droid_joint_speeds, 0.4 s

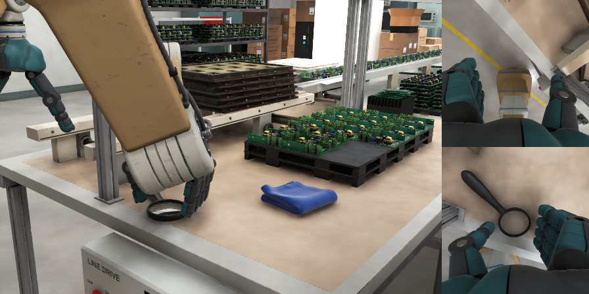R joints 17 21 93 -160 109 -63, 485 -344 42, -1 -2 -100, -36 -93 2, 94, tips 0 -61 181, 43 59 184, 14 59 184, -14 59 184, -43 59 184. L joints 59 -12 53 0 -107 115, 616 -25 164, 0 0 -100, 0 -100 0, 156, tips 0 97 180, 43 -93 183, 14 -93 183, -14 -93 183, -43 -93 183. Torso joints 569. Camera -395 -387 395, 96 -7 -28, -7 -100 0

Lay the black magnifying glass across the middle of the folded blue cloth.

[-0.02, -0.05, -0.10, -0.08, -0.12, -0.07, 0.39, 0.000, 0.000, 0.000, 0.000, 0.000, 0.000, 0.000, 0.000, 0.000, 0.000, 0.000, 0.000, 0.000, 0.000, 0.000, 0.00, 0.00, -0.01, 0.00, 0.01, 0.00, 0.00, 0.000, 0.000, 0.000, 0.000, 0.000, 0.000, 0.000, 0.000, 0.000, 0.000, 0.000, 0.000, 0.000, 0.000, 0.000, 0.000]
